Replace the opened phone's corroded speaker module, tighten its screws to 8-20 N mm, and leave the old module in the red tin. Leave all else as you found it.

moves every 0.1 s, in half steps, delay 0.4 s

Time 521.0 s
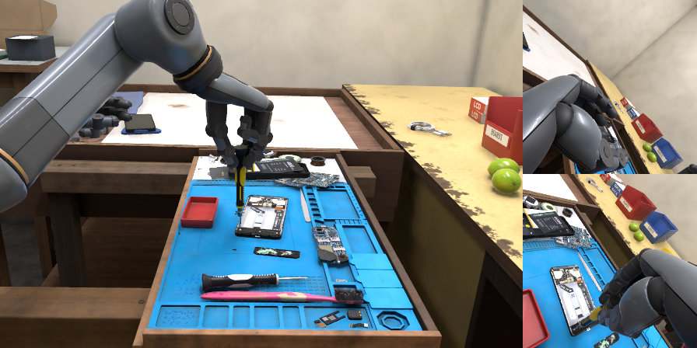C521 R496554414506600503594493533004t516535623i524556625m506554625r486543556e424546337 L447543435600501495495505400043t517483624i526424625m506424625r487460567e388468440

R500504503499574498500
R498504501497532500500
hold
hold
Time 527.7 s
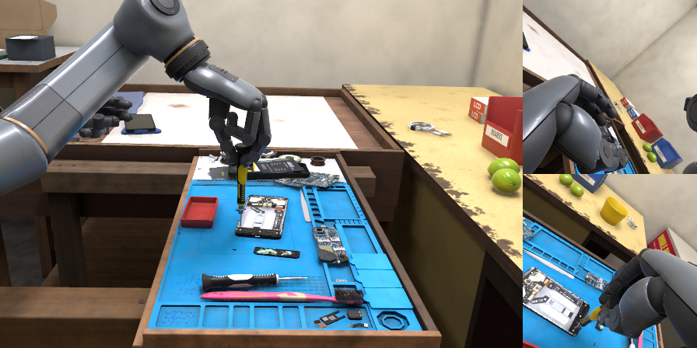C521 R497553414507600500599493509004t516535623i524556625m506554625r486543556e424545343 L447543435600501495495505400043t517483624i526424625m506424625r487460567e388468440

R500498497501382502500
R503498500501382502500
R502494503503394500500
R500494503503414500500
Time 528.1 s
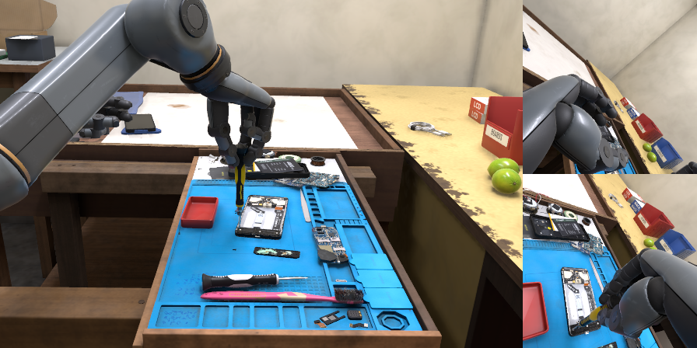C521 R496554413504600505557494582004t516535623i524556625m506554625r486543556e427542330 L447544435600501495495505400043t517483624i526424625m506424625r487460567e388468440

R501496502501426502500
R503498500500438500500
R500498500500464500500
hold
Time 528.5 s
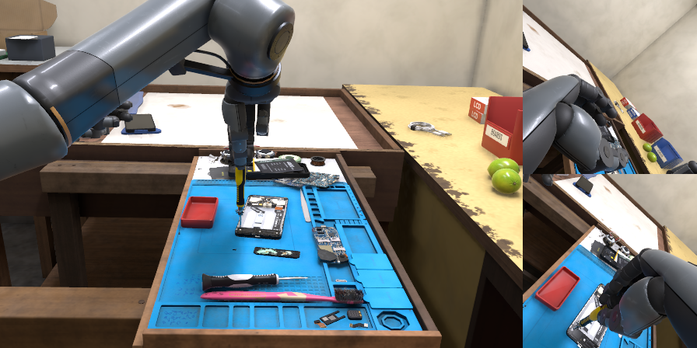C521 R496554414499600507484493598004t516535623i524556625m506554625r486543556e434528338 L447544435600501495495505400043t517483624i526424625m506424625r487460567e388468440

hold
L500500497
hold
L498500501
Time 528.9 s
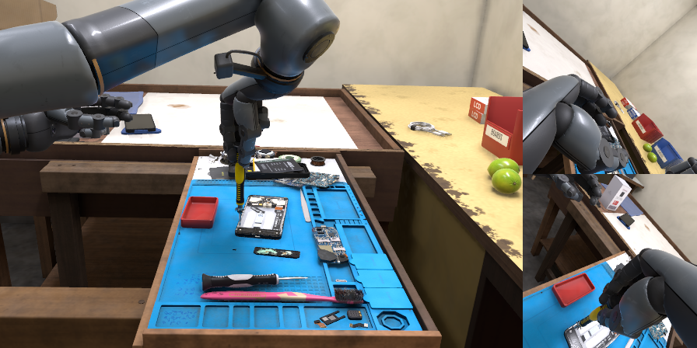C521 R496553414496600507457492590004t516535623i524556625m506554625r486543556e436516348 L447544435600501495495505400043t517483624i526424625m506424625r487460567e388468440

R500502500
R500504497
hold
hold
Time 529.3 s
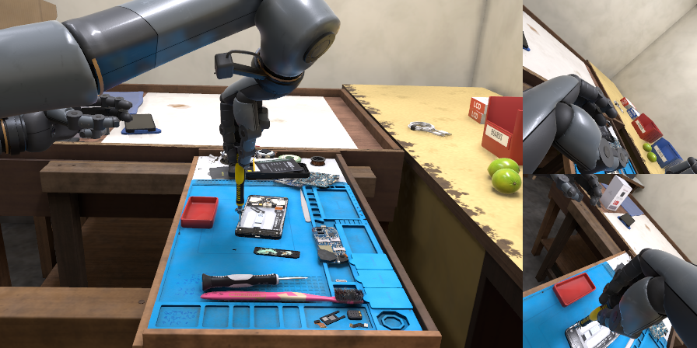C521 R496553414496600506457493590004t516535623i524556625m506554625r486543556e436517348 L447544435600501495495505400043t517483624i526424625m506424625r487460567e388468440

hold
R500500500
R500502500
R500504500
R500506500
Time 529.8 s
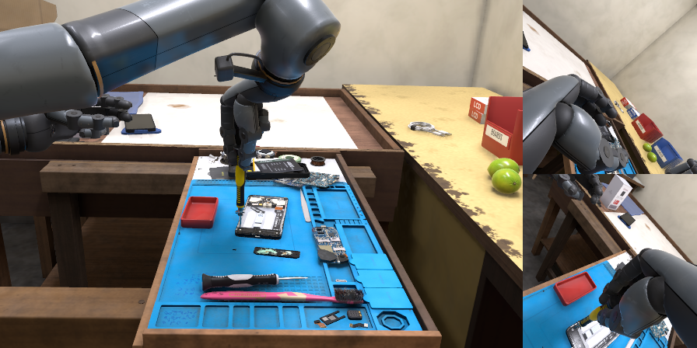C521 R497554413496600506457493590004t516535623i524556625m506554625r486543556e436517348 L447544435600501495495505400043t517483624i526424625m506424625r487460567e388468440

hold
hold
hold
R500504500500528500500
R497504500500558500500
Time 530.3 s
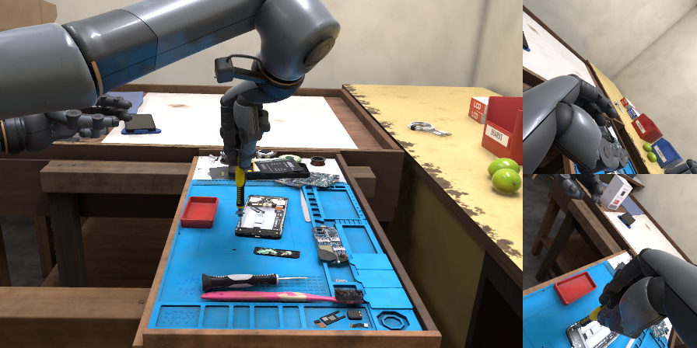C521 R497554413496600507457492590004t516535623i524556625m506554624r486543556e436517348 L447544435600501495495505400043t517483624i526424625m506424625r487460567e388468440

R496504498500570500500
R497506500501582502500
R497506502501602502500e465576443
R497506502500614500500
R497506505502618499500
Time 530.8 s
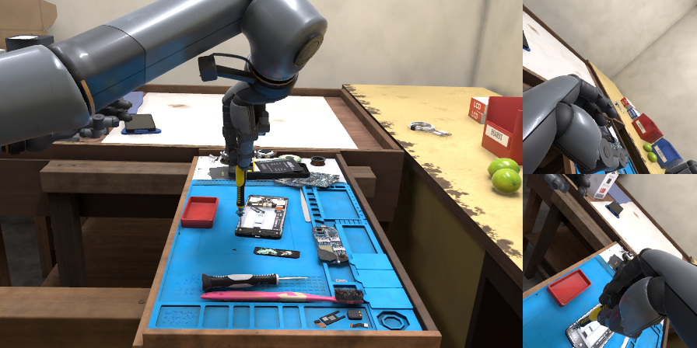C521 R496554413499600507482493598004t516535623i524556625m506554624r486543556e434529337 L447544435600501495495505400043t517483624i526424625m506424625r487460567e388468440

R498506504503618500500
R499506506503618500500
R501506504500620500500
R502504503500620500500
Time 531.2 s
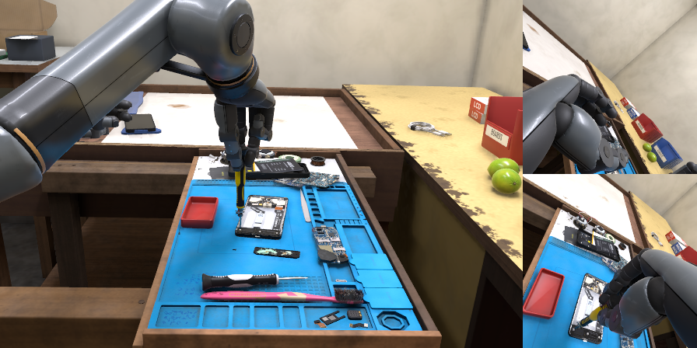C521 R496554413503600506554493584004t516535623i524556624m506554624r486543556e427542329 L447544435600501495495505400043t517483624i526424625m506424625r487460567e388468440

R504504502500620500500
R504504502498620501500
R501504502497588500500
R498504501496540498500
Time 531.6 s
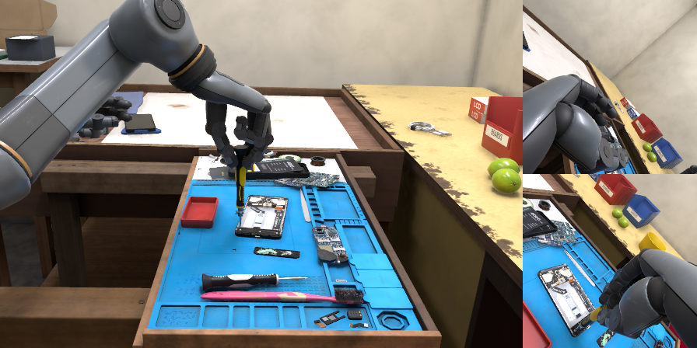C521 R497554414507600502599493513004t516535623i524556624m506554624r486543556e425544343 L447544435600501495495505400043t517483624i526424625m506424625r487460567e388468440

hold
R500504497500502500500
R500504497 L502500499
R500504500 L501500502
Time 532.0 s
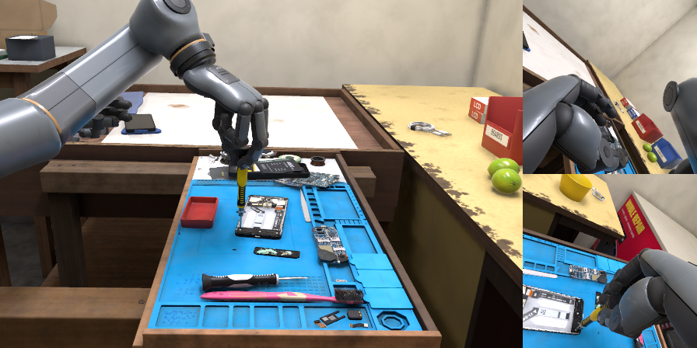C521 R497554414506600497583493445004t516535623i524556624m506554624r486543556e423537360 L447544435600501495495505400043t517483624i526424625m506424625r487460567e388468440

R500500500
R500494500
R499492498500470500500
R497494500500424500500e509536421
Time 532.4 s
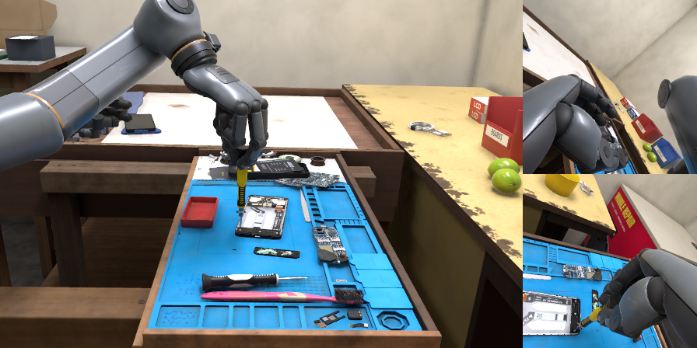C521 R497554414507600496582492444004t516535623i524556624m506554624r486543556e423537360 L447544435600501495495505400043t517483624i526424625m506424625r487460567e388468440

R496498495500392500500
R496500495500382500500
R498500497500382500500
R496498498500382500500
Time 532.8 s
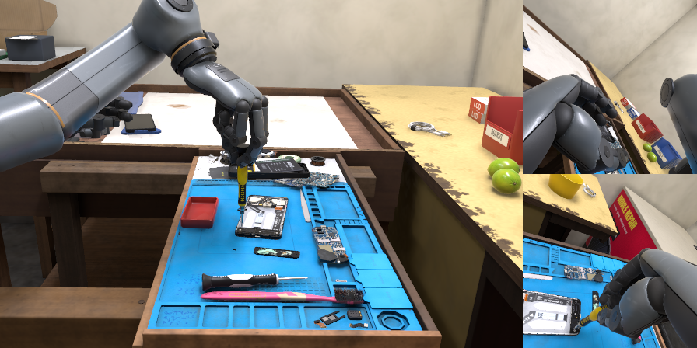C521 R497553414507600497590493458004t516535623i524556624m506554625r486543556e424541353 L447544435600501495495505400043t517483624i526424625m506424625r487460567e388468440

R498498497500382500500
R500498497503382500500
R503498498503382500500
R504498499501382502500
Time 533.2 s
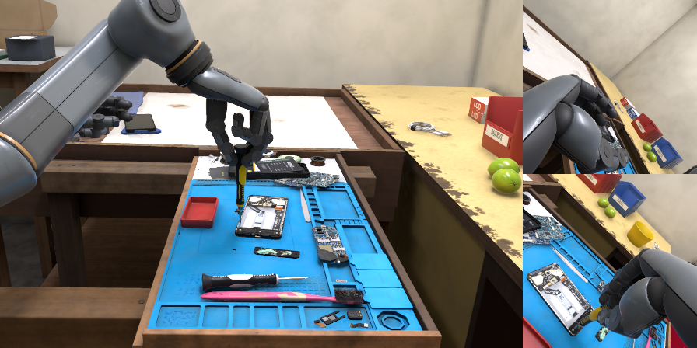C521 R496554414506600502591494541004t516535623i524556624m506554625r486543556e425545334 L447544435600501495495505400043t517483624i526424625m506424625r487460567e388468440

R503496500501396502500
R500494503503414500500
R501496502503428500500t502511497i500493498
R503498500500440500500
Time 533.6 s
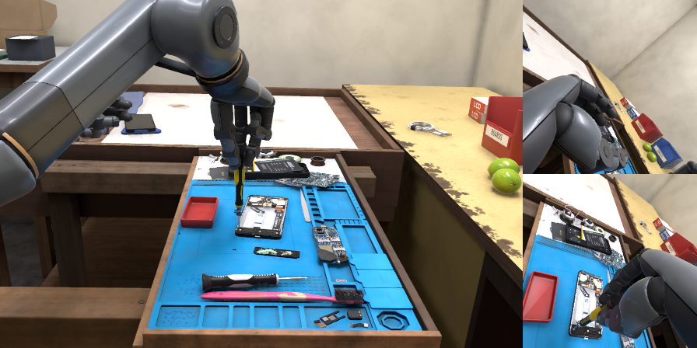C521 R496554413502600506528494596004t516535623i524556624m506554625r486543556e431535331 L447544435600501495495505400043t517483624i526424625m506424625r487460567e388468440

R500498500500464500500
hold
hold
hold
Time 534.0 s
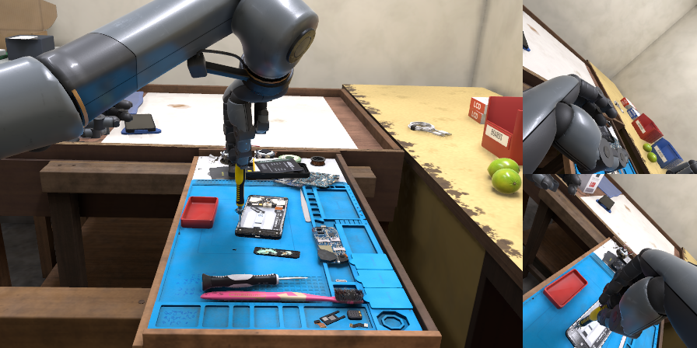C521 R497553413497600507467492594004t517535623i524556625m506554625r486543556e436519346 L447544435600501495495505400043t517483624i526424625m506424625r487460567e388468440

hold
R500502500
R498504497
hold
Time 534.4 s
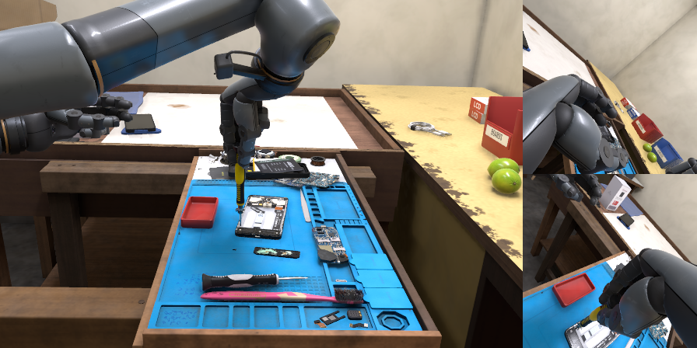C521 R496553413496600507457492590004t517535623i524556625m506554625r486543556e436517348 L447544435600501495495505400043t517483624i526424625m506424625r487460567e388468440

hold
R500500500500498500500
hold
hold
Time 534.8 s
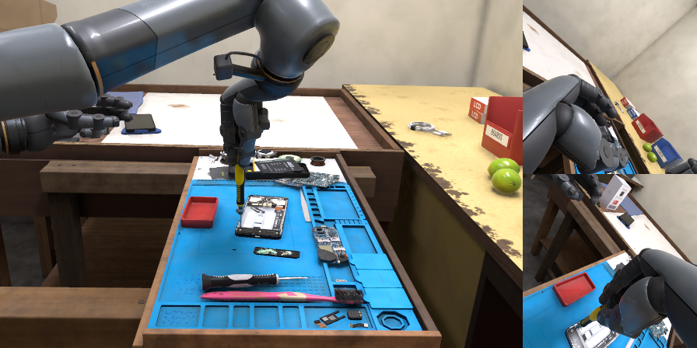C521 R496554413496600507458492590004t517535623i524556625m506554625r486543556e436518347 L447544435600501495495505400043t517483624i526424625m506424625r487460567e388468440

hold
R500502500
R500504500
R500504500
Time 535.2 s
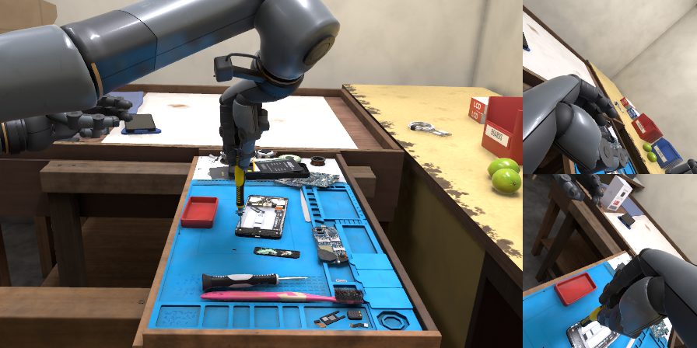C521 R496554413496600507457492590004t517535623i524556625m506554625r486543556e436517347 L447544435600501495495505400043t517483624i526424625m506424625r487460567e388468440

R500506500
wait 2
R500506500500530500500
R498506501500560500500
R497504500500572500500
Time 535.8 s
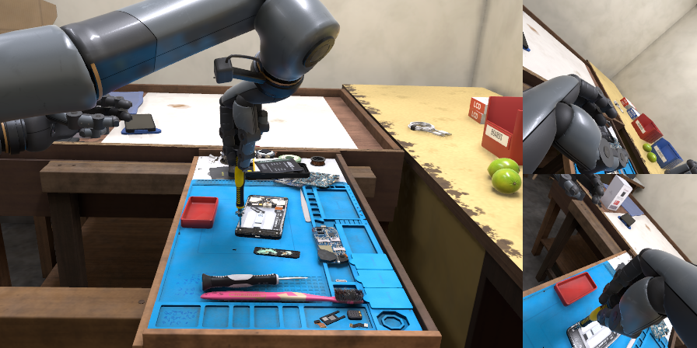C521 R496554413496600507457492590004t517535623i524556625m506554624r486543556e436517348 L447543435600501495495505400043t517483624i526424625m506424625r487460567e388468440

R498506501500586500500
R498506504500604500500
R497506505501614502500
R497506505503618500500
